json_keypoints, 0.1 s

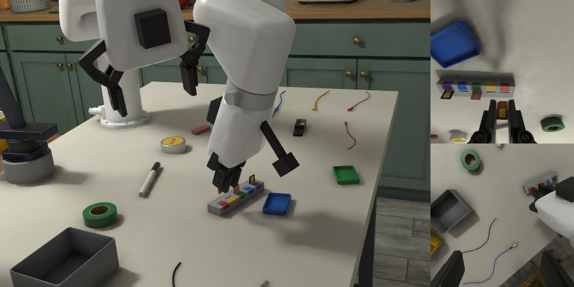R 412 -227 1075, 1 14 -99, 75 65 9, 89. L 459 -85 894, -32 13 -94, -39 -92 0, 14. Camera 697 -842 1276, -30 88 -38, 95 29 -7
{"right": {"points": [411.3, -243.6, 1194.2, 371.2, -262.8, 1070.2, 453.2, -191.8, 1080.5]}, "left": {"points": [497.4, -101.1, 1006.1, 452.1, -100.8, 893.7, 465.3, -69.4, 893.6]}}

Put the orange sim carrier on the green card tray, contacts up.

{"right": {"points": [411.2, -243.5, 1194.3, 371.1, -262.8, 1070.3, 453.2, -191.8, 1080.6]}, "left": {"points": [491.9, -77.3, 1028.6, 464.6, -80.9, 911.1, 472.4, -57.4, 911.2]}}
